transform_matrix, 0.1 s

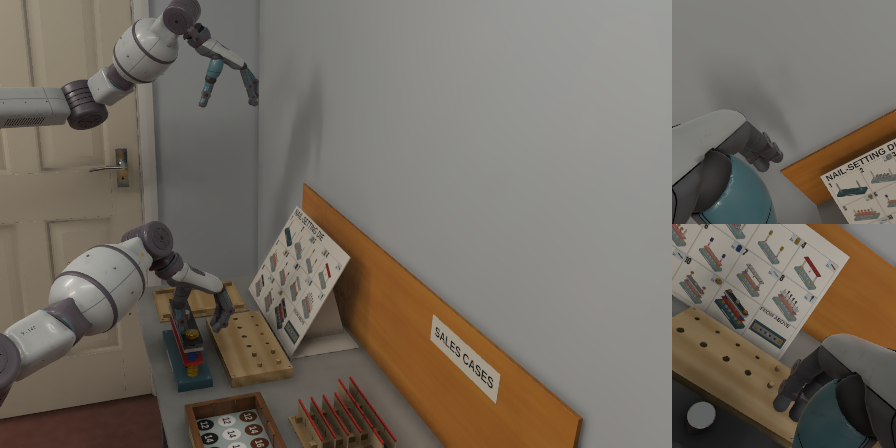R 601 -273 141, 0 0 -100, 100 -9 0, 51, tips 24 17 154, 33 88 154, 9 89 155. L 800 132 588, 0 0 -100, -100 0 0, 119, tips 22 14 152, 30 -130 154, 6 -130 154. Base. Camera 235 -1608 888, 44 83 -34, 89 -45 5
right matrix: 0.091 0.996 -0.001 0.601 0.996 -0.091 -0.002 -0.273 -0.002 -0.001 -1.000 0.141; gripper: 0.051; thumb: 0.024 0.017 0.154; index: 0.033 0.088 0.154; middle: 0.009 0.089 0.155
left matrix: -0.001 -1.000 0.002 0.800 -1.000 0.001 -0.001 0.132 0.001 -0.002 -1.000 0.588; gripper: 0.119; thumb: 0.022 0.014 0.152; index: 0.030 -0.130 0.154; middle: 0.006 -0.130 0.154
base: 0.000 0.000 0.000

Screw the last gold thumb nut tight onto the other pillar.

right matrix: 0.093 0.996 0.002 0.618 0.996 -0.093 -0.002 -0.281 -0.002 0.002 -1.000 0.141; gripper: 0.040; thumb: 0.026 0.029 0.153
left matrix: -0.002 -1.000 0.001 0.800 -1.000 0.002 -0.001 0.131 0.001 -0.001 -1.000 0.587
